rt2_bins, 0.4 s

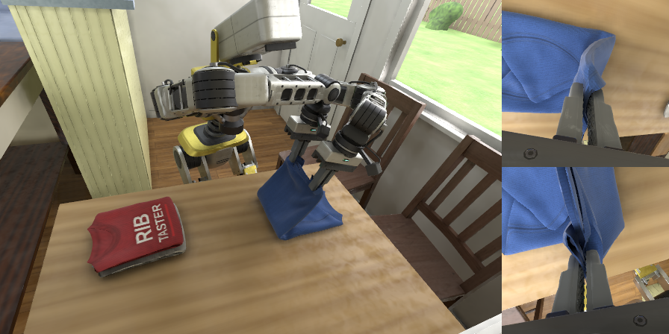R 340 35 943, -2 -20 -98, -25 -95 19, 5. L 457 7 942, -11 -31 -94, -22 -92 33, 7. Base. Camera 748 -438 1395, -61 47 -64, 55 83 9

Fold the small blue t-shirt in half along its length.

0 135 156 111 130 127 128 240 135 156 111 122 129 127 239 128 128 128
